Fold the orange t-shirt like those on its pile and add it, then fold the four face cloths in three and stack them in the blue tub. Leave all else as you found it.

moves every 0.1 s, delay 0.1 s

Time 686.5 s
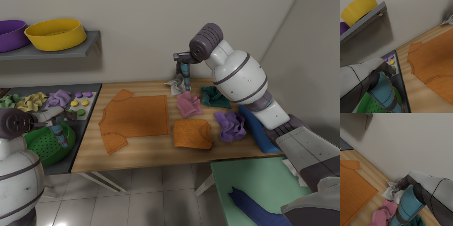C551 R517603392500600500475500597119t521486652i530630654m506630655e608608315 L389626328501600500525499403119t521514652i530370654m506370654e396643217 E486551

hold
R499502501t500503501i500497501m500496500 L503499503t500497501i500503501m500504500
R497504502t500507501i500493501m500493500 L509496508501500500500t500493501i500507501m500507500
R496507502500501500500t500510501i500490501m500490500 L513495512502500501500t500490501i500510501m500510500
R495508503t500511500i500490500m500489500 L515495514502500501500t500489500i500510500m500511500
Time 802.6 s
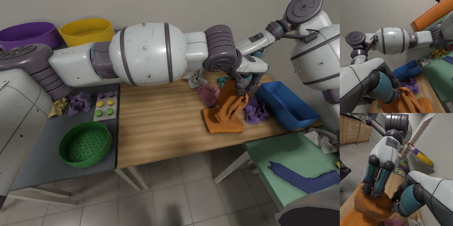C551 R567584375492600500400492496001t522541654i531562655m505564655e643589297 L570585349527596513414529459000t520455653i530437655m507437655e419548321 E486551

R483500515500495500500 L486500515500495500500 B497512477
R481500515500495500500 L485499515500495500500 B497512476
R479500515501495499500 L484499515500495500500 B497512476
R479500515501495499500 L484500515500495500500 B498512475
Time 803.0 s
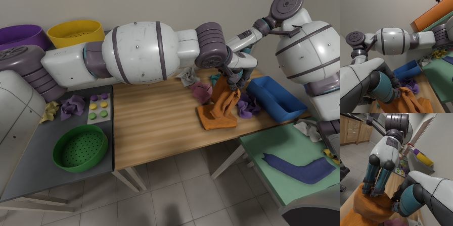C551 R559584381492600499401492489001t522541654i531562655m505564655e635590306 L564585355526596514417529453000t520455653i530437655m507437655e415549319 E486551

R480500514500495500500 L484500515500495500500e489498496 B498512475
R480500515500495500500 L484500515500495500500 B497512475
R479500514500495500500 L484499515500495500500 B497512475
R478500512500495500500 L483500513500495500500 B497512475
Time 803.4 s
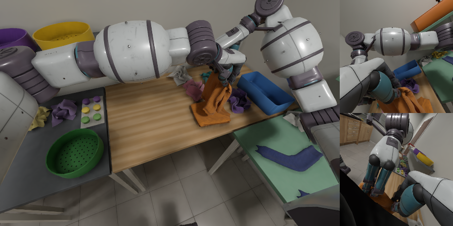C551 R550584387492600498402492482001t522541654i531562655m505564655e625590315 L557585362524596516421529447000t520455653i530437655m507437655e410549318 E486551

R479499512501496500500 L484499513501495500500 B497512475
R480500513501496500500 L484500513501495500500 B497512476
R480500512500495500500 L484500512500495500500 B498511477
R480500510500495500500 L484501511500495500500 B498511478
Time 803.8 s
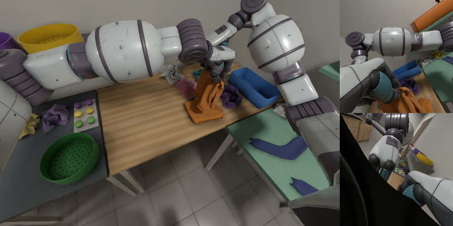C551 R541584392492600498404492475001t522541654i531562655m505564655e616590322 L550585368523596518425529441000t520455653i530437655m507437655e406550316 E486551

R480500510500496500500 L485500511500496500500e490497496 B498510479
R482500509500496500500 L485500510500496500500 B497510480
R483499508501496500500 L486499509500496500500 B497509481
R484500507501496499500 L487500507500496500500 B498509481
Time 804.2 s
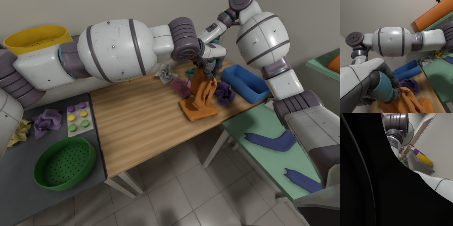C551 R533584396492600498405492469001t522541654i531562655m505564655e609589327 L544585372522596519428529437000t520455653i530437655m507437655e402550314 E486551

R485500507500497500500 L488500507500497500500 B498508483
R486500507500497500500 L489501508500497500500 B498508485
R487501506500497500500 L490501507500497500500 B499507486
R489499505 L491499505500498500500 B499506488
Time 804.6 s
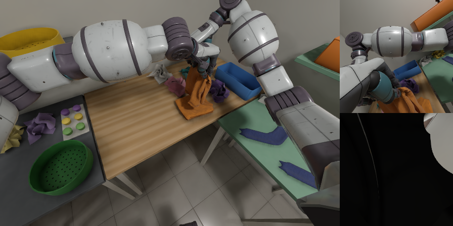C551 R527584399493600497407492465001t522541654i531562655m505564655e602587331 L539585375521596520431530434000t520455653i530437655m507437655e399550313 E486551

R491500504500498500500 L492499504500498500500 B499505489
R492501503 L494500504500498500500 B499504491
R494499502501498500500 L495500503 B499503493
R496500502 L496500502500499500500 B499502495
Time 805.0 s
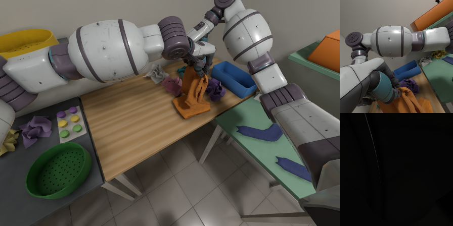C551 R524584400493600497408492462001t522541654i531562655m505564655e599587333 L536585377521596521433529432000t520455653i530437655m507437655e398550312 E486551

R497500501 L497500501 B499502497
R498500501
hold
hold
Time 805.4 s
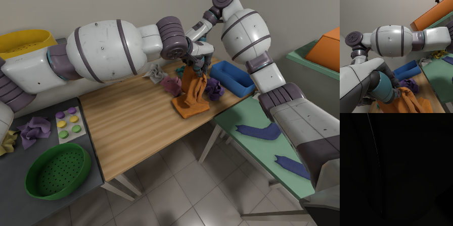C551 R523584400493600498408492462001t522541654i531562655m505564655e598587333 L535585377521596521433530432000t520455653i530437655m507437655e397551312 E486551

hold
hold
hold
hold
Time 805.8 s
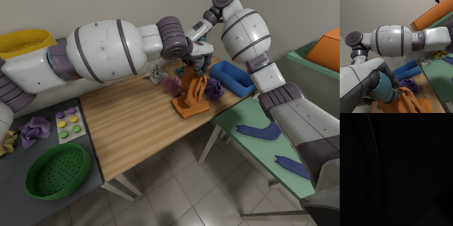C551 R523584400493600498408492462001t522541654i531562655m505564655e598587333 L535585377521596521433530432000t520455653i530437655m507437655e397551312 E486551

hold
L500500500
hold
hold
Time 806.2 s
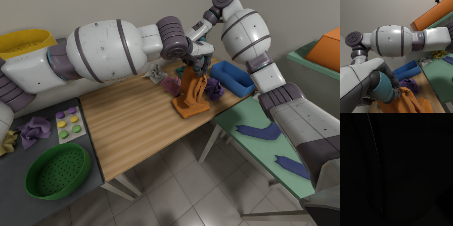C551 R523584400493600498408492462001t522541654i531562655m505564655e598587333 L535585377521596521433530432000t520455653i530437655m507437655e397551312 E486551

hold
hold
hold
hold
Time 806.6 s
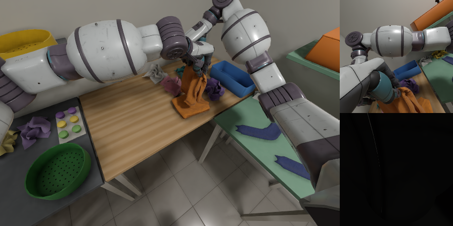C551 R523584400493600498408492462001t522541654i531562655m505564655e598587333 L535585377521596521433530432000t520455653i530437655m507437655e397551312 E486551

hold
hold
hold
hold
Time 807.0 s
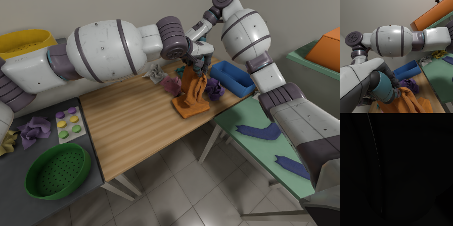C551 R523584400493600498408492462001t522541654i531562655m505564655e598587333 L535585377521596521433530432000t520455653i530437655m507437655e397551312 E486551

hold
hold
hold
hold
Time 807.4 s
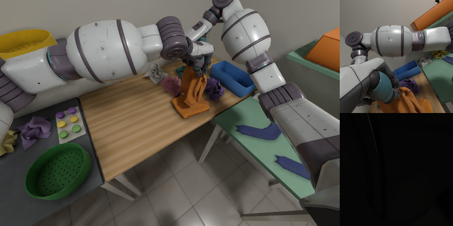C551 R523584400493600498408492462001t522541654i531562655m505564655e598587333 L535585377521596521433530432000t520455653i530437655m507437655e397551312 E486551

hold
hold
Re507493500
Re517483500
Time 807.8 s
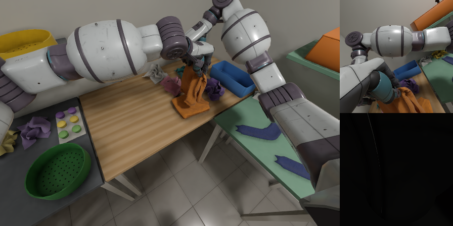C551 R523584400493600498408492462001t522541654i531562655m505564655e599586333 L535585377521596521433530432000t520455653i530437655m507437655e397551312 E486551

Re523476500
Re523475499
Re521474499
Re520474499
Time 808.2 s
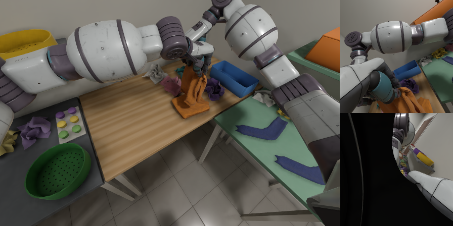C551 R523584400493600498408493462001t522541654i531562655m505564655e608575333 L535585377521596521433530432000t520455653i530437655m507437655e397551312 E486551

Re518474499
Re516474499
Re514473499
Re513474499
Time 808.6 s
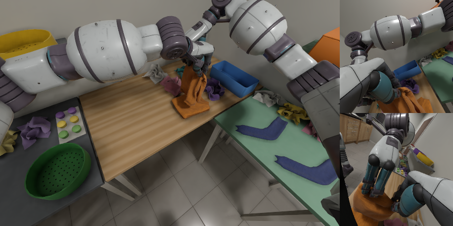C551 R523584400493600498408493462001t522541654i531562655m505564655e615564333 L535585377521596521433530432000t520455653i530437655m507437655e397551312 E486551

Re511476499
hold
hold
hold
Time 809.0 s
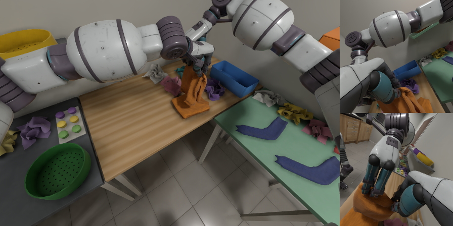C551 R523584400493600498408492462001t522541654i531562655m505564655e618558333 L535585377521596521433530432000t520455653i530437655m507437655e397551312 E486551

hold
hold
hold
R508500504 L508500504
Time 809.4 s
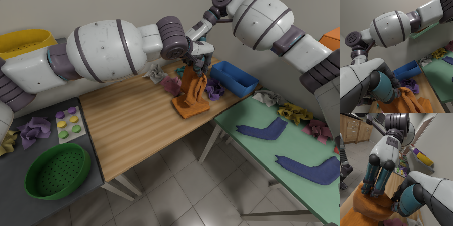C551 R523584400493600498408492462001t522541654i531562655m505564655e618558333 L535585377521596521433530432000t520455653i530437655m507437655e397551312 E486551

R516500508e504495498 L515500508
R520500511 L520500510
R520500511501500499500 L520500510
R519501510 L519501510
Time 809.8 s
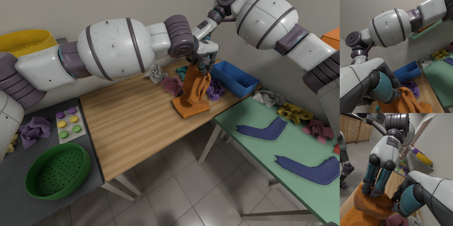C551 R530585404493600498408493462001t522541654i531562655m505564655e619557332 L542586381521596521433529432000t520455653i530437655m507437655e404551315 E486551

R518499510 L519500510
R519499511500500499500 L520500511e521497509
R521500512 L521500512
R522501512 L522500511
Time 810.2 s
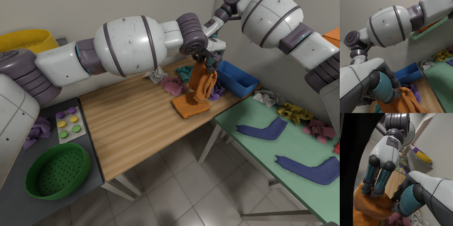C551 R539584409494600498408493462001t522541654i531562655m505564655e620556332 L551585386521596521433529432000t520455653i530437655m507437655e413550319 E486551

R522501512500500499500e501494500 L522500511
R521501511 L521501511
R520500511501500498500 L521501511
R520501511 L520502511
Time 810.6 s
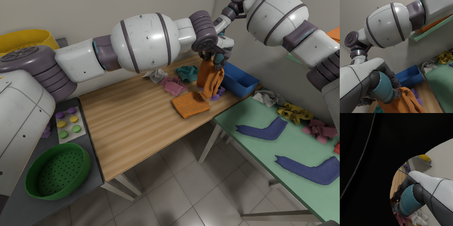C551 R548585414495600498408494462001t522541654i531562655m505564655e620554332 L560586391521596520433529431000t520455653i530437655m507437655e423550322 E486551

R519501511 L519501511
R517502510 L518501509e519497504
R515502508500500498500 L515502508
R511503506501500498500 L511503506
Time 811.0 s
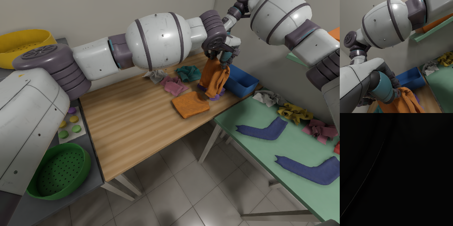C551 R555586418496600498408495462001t521541654i531562655m505564655e619554332 L567586395521596521433529432000t520455653i530437655m507437655e431549324 E486551

R507507504501500498500 L508507504
R505517503501500498500 L505517503
R503526502501500497500 L502527502
R498526499e502507498 L498526499
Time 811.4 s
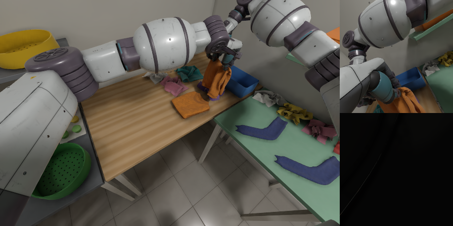C551 R558592419499600500407499462001t521541654i531562655m505564655e619556332 L570593396521596521433529431000t520455653i530437655m507437655e434554324 E486551

R491517496e502504498 L492517496
R479508489e502504498 L479509489
R469504482e502505498 L469504483e466502493
R466503480 L466503481e463502491
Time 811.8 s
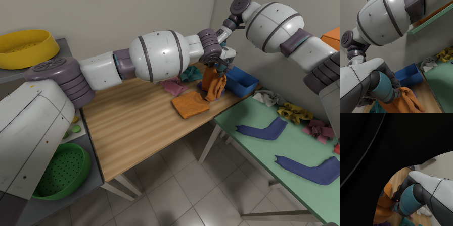C551 R550598415500600500407500462001t521541654i531562655m505564655e620558331 L562598392521595521433530432000t520455653i530437655m507437655e425558322 E486551

R468503483 L468503482e466502491
R471507485500500500500 L471508484
R472512485 L472512485
R473516486 L473516486
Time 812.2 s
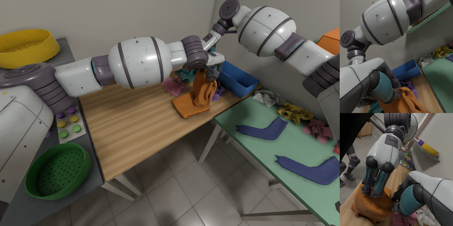C551 R537600408500600500407500462001t521541654i531562655m505564655e620560331 L549601385521595522434530432000t520455653i530437655m507437655e412560317 E486551

R474520486 L474520486
R475522486e496509500 L475522487500501500500e475512486
R476521487 L476522487501500499500e476513485
R478521488 L478522488501500499500
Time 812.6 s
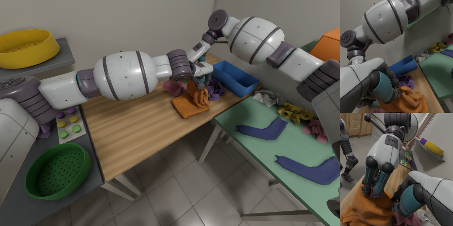C551 R527609402500600500407500462001t521541654i531562655m505564655e619565331 L539610380522595522434531432000t520455653i530437655m507437655e401566311 E486551

R480523489 L479524488
R482521490500500500500 L481522490501500499500
R483521490500500499500 L482522490
R483520491 L483522491501500499500
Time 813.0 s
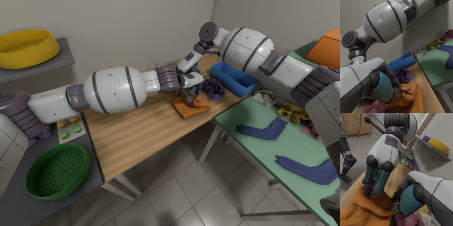C551 R519618398501600500407501462001t521541654i531562655m505564655e616570331 L531619375523594524434533432000t520455653i530437655m507437655e393574304 E486551

R484520492501499499500 L485519492
R487519493 L487519493500500499500
R488516494501500499500e496504502 L488517494501500499500e489510488
R490515494e496502502 L489516494501500499500
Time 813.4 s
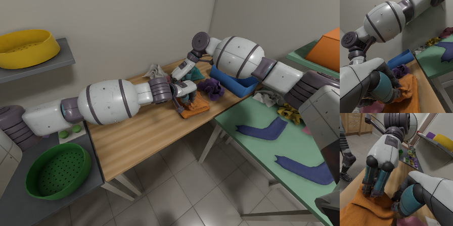C551 R513626395502600501408503462001t521541654i531562655m505564655e614573331 L525627372524594525435535433000t520455653i530437655m507437655e387580298 E486551

R490513494501500498500 L491513494501500499500
R491511495 L491512495501500499500
R492511496501500498500 L492512495501500499500
R494511497 L493511496501500499500
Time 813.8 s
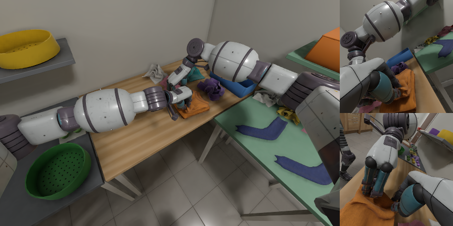C551 R509631393505600502408505462001t521541654i531562655m505564655e612574332 L521632370526593527435537434000t520455653i530437655m507437655e384584293 E486551

R494510496500500499500 L494510497
R494509496501500498500 L494509497501500499500
R494508497 L495508497
L496506498
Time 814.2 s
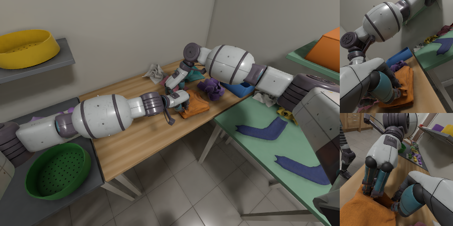C551 R507635391507600503408508462001t521541654i531562655m505564655e610576332 L519636369527592528436539434000t520455653i530437655m507437655e382588290 E486551

hold
R500500501
hold
hold
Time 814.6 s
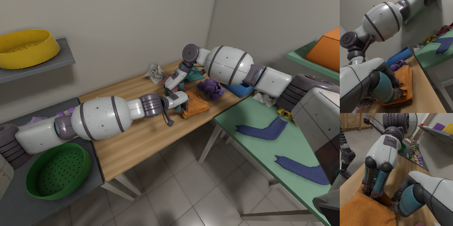C551 R506636391507600503408508462001t521541654i531562655m505564655e610576332 L518637369527592528436539434000t520455653i530437655m507437655e382588289 E486551

hold
hold
R500500500
R501498500 L501498500
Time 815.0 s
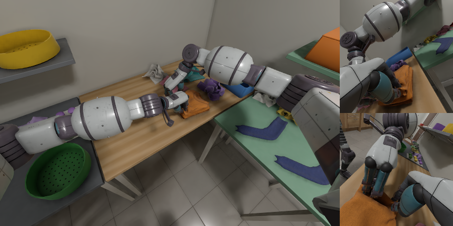C551 R506636391507600503408508462001t521541654i531562655m505564655e610576332 L518637369527592528436539434000t520455653i530437655m507437655e382588290 E486551

R503494502 L504493501
R506489503 L506489503
R507487504 L508487504499500501500
R508487504 L509486503
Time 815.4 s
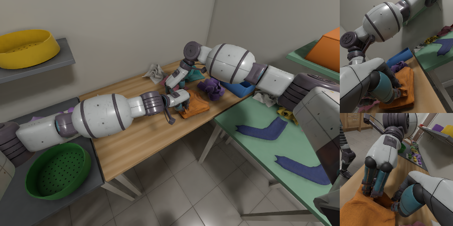C551 R508632392507600503408508462001t521541654i531562655m505564655e611575332 L520633370527592527435538434000t520455653i530437655m507437655e383586292 E486551

R508486504 L509485503499500501500e506485513
R509484505 L509484504499500501500e507484514
R510482506 L510482505499500501500
R511481506 L512481506498500501500
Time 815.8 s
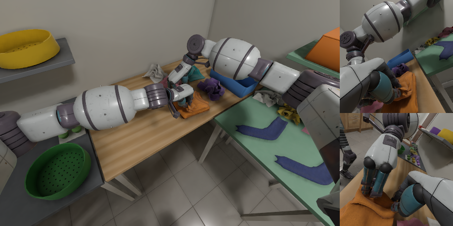C551 R512625394507600503408508462001t521541654i531562655m505564655e613572332 L524626371525593526435536433000t520455653i530437655m507437655e386580297 E486551

R512480506e505487501 L513479506498500501500
R513478507 L514477507499500502500
R514476508 L515476507499500502500
R515475508 L516474507
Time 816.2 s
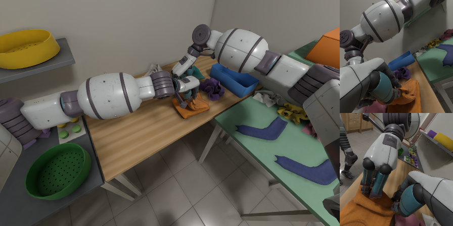C551 R517616397507600503408508462001t521541654i531562655m505564655e616567332 L530617374523594524434533433000t520455653i530437655m507437655e392572304 E486551

R516473509 L517472508499500501500
R517471510 L517471509499500501500e516476516
R517470510 L518469509e517475516
R518470510 L519469510499500501500
